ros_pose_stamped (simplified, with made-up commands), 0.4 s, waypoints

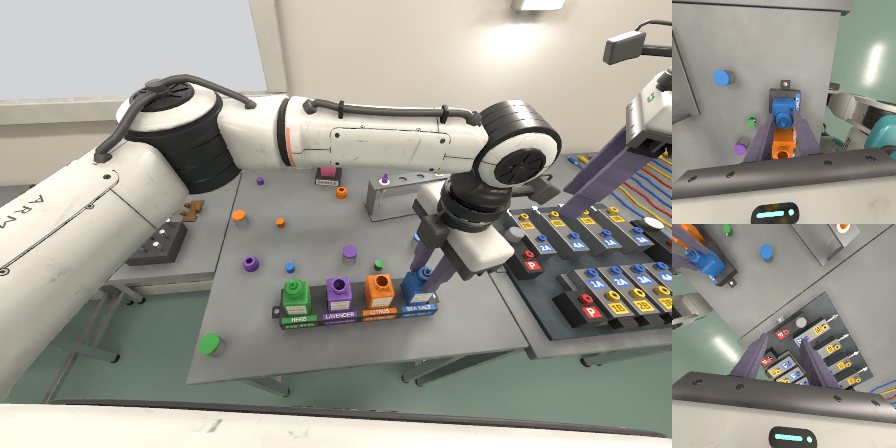R 439 -380 221, 0 0 -100, 80 -60 0, 58. L 345 -147 111, 0 -1 -100, -95 -32 0, 33. Base. Camera 147 3 485, 64 3 -77, 4 -100 0
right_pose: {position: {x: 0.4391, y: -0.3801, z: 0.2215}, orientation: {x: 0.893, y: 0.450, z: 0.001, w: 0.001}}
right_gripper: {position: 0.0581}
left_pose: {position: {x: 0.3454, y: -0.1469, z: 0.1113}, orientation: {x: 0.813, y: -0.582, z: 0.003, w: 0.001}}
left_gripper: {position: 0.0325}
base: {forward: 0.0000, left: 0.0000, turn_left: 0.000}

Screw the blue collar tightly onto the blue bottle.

right_pose: {position: {x: 0.4393, y: -0.3800, z: 0.2214}, orientation: {x: 0.893, y: 0.450, z: 0.001, w: 0.001}}
left_pose: {position: {x: 0.3461, y: -0.1471, z: 0.1103}, orientation: {x: 0.780, y: -0.626, z: 0.001, w: 0.001}}
left_gripper: {position: 0.0176}
base: {forward: -0.0001, left: 0.0000, turn_left: 0.000}
